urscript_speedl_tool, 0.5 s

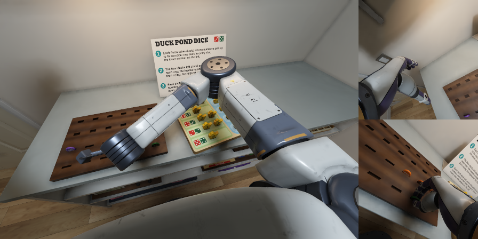R -168 449 216, 0 100 0, -26 0 97, 8, tips 15 35 124, 24 59 125, 6 56 125, -10 41 66, -21 39 59. L -508 67 367, 0 100 0, 25 0 -97, 96, tips 15 12 123, 21 -106 124, 4 -106 125, -13 -107 122, -28 -104 102. Base. Head -15 51. Camera 1285, 0 78 63, 100 0 0

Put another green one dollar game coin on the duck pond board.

speedl(in_tool([0.000, 0.000, 0.000, 0.00, 0.00, 0.00]), a=5) # right
rq_move(246) # right
set_thumb([0.000, -0.003, 0.001]) # right
set_index([0.000, -0.013, 0.000]) # right
set_middle([0.000, 0.001, -0.001]) # right
set_ring([0.000, 0.000, 0.000]) # right
set_little([0.000, 0.000, 0.000]) # right
speedl(in_tool([0.000, 0.000, 0.000, 0.00, 0.00, 0.00]), a=5) # left
rq_move(0) # left
set_thumb([0.000, 0.000, 0.000]) # left
set_index([0.000, 0.000, 0.000]) # left
set_middle([0.000, 0.000, 0.000]) # left
set_ring([0.000, 0.000, 0.000]) # left
set_little([0.000, 0.000, 0.000]) # left
set_base([0.000, 0.000, 0.000])
set_head([0.00, 0.00])
